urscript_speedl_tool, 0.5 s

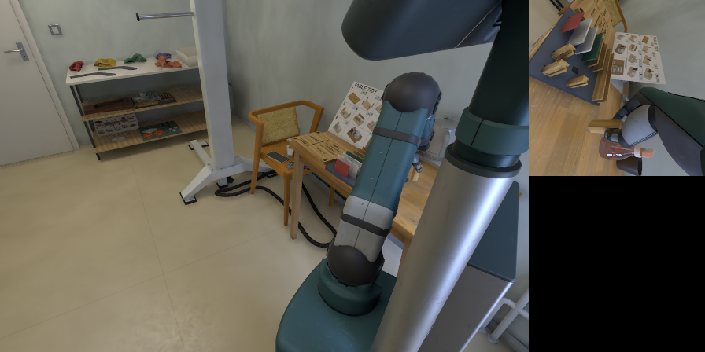R 547 570 895, 48 88 -3, 6 0 100, 4, tips 16 34 124, 16 61 125, 7 45 63. Base. Camera 1475, -1 56 83, 100 2 0

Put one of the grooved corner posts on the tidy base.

speedl(in_tool([0.111, 0.191, -0.059, -0.17, 0.00, -0.25]), a=5)
rq_move(255)
set_thumb([0.000, 0.000, 0.000])
set_index([0.000, 0.000, 0.000])
set_middle([0.000, 0.000, 0.000])
set_base([0.000, 0.000, 0.000])
